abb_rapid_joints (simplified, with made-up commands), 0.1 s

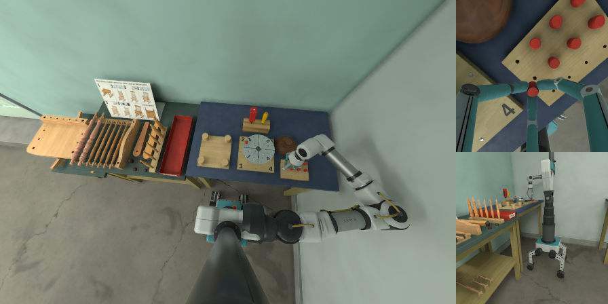R joints 91 83 -95 121 -94 85 23, 366 -343 909, 0 0 -100, -97 -26 0, 12, tips 0 -11 198, 12 7 199, -11 7 199. Torso joints 356. Base. Camera 60 -5 1855, 36 4 -93, 11 -99 -1
MoveAbsJ [90.5,83.5,-95.1,121.0,-93.9,84.5,22.8], v10, fine, tool0;
g_MoveTo 11.9;
Set_thumb [0.0,-11.4,198.0];
Set_index [11.5,6.6,198.6];
Set_middle [-10.5,6.6,199.0];
Set_torso [355.6];
Set_base [0.0,0.0,0.0];

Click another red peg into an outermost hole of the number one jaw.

MoveAbsJ [95.3,76.0,-92.8,122.3,-89.3,90.2,31.2], v300, fine, tool0;
g_MoveTo 8.8;
Set_thumb [0.0,5.3,192.2];
Set_index [-9.8,-5.9,188.6];
Set_middle [13.8,-7.9,187.5];
Set_torso [354.3];
